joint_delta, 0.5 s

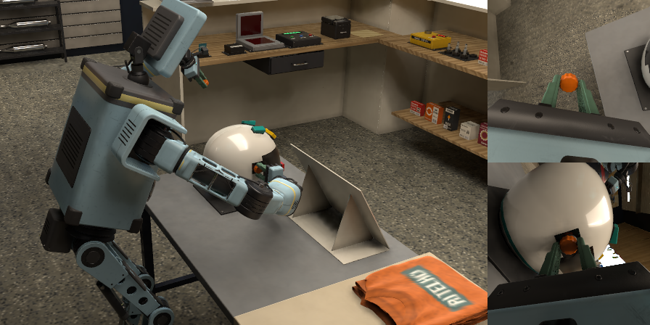R joints 79 35 -82 73 -9 55 160, 523 -48 160, -4 100 1, 8 -1 100, 30. L joints 78 71 -30 117 -118 94 1, 519 442 366, 60 15 -79, -36 -82 -44, 30. Torso joints 437. Base. Camera -471 -1832 1139, 42 80 -42, 89 -46 0

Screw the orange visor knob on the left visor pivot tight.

R499500499504501491505520 L429521546483573416614487 B500500500
